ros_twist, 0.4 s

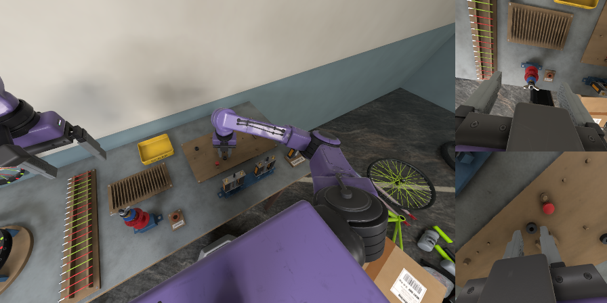R 476 -202 41, -1 1 -100, 47 88 0, 30. L 442 201 312, 0 0 -100, 0 -100 0, 94. Base. Head -27 55. Camera 115 -33 620, 52 -26 -82, -45 -89 0

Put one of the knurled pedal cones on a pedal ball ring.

right_twist: {linear: {x: 0.000, y: 0.000, z: -0.009}, angular: {x: 0.00, y: 0.00, z: 0.00}}
right_gripper: {position: 0.030}
left_twist: {linear: {x: 0.000, y: 0.000, z: 0.000}, angular: {x: 0.00, y: 0.00, z: 0.00}}
left_gripper: {position: 0.094}
cmd_vel: {linear: {x: 0.000, y: 0.000}, angular: {z: 0.000}}
head: {pan: 0.00, tilt: 0.00}
